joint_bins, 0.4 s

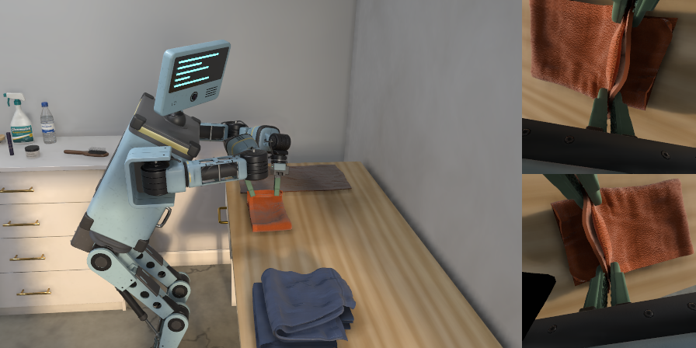R joints 121 -9 -96 97 77 -106 101, 409 68 894, 32 -30 -90, -1 -95 31, 6. L joints 105 32 -74 97 -87 82 62, 509 71 891, -9 -36 -93, 0 93 -36, 6. Torso joints 378. Base. Camera 232 -1832 1772, 10 92 -38, 99 -10 1

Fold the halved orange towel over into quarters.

118 107 116 100 123 121 119 14 108 144 134 131 131 107 106 12 126 128 128 128
